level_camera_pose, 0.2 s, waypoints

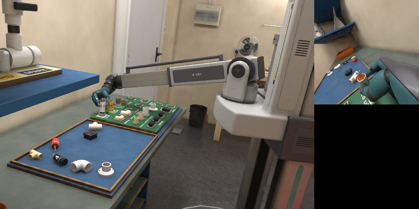R -237 447 1339, 41 43 -80, -89 0 -46, 5, tips 15 30 122, 16 67 123, 7 33 70, -8 29 64, -17 31 56. Base. Camera 1337, 3 30 95, 99 -11 0
R441612585541543420411500454005t500500500i500500500m500500500r500500500l500500500 B500500500

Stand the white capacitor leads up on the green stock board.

R440612584541543420411500454000t501511497i501488498r500500498l501500501
